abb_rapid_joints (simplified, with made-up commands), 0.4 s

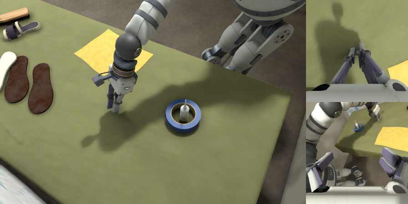R joints 137 68 96 126 136 56 3, 332 -80 299, 8 82 -57, 84 -36 -41, 120. L joints 131 -11 -43 61 -118 41 -24, 638 326 30, 38 11 -92, 27 -96 0, 8. Torso joints 363. Camera 563 736 618, -7 -55 -83, -97 23 -7
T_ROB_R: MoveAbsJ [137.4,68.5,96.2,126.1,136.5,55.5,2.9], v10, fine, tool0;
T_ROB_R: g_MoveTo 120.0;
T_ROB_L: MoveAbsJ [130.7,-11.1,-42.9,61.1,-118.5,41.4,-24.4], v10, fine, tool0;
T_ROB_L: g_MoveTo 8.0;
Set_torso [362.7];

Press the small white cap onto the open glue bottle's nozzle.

T_ROB_L: MoveAbsJ [139.0,-13.5,-44.0,68.8,-118.8,44.8,-26.4], v150, fine, tool0;
T_ROB_L: g_MoveTo 0.0;
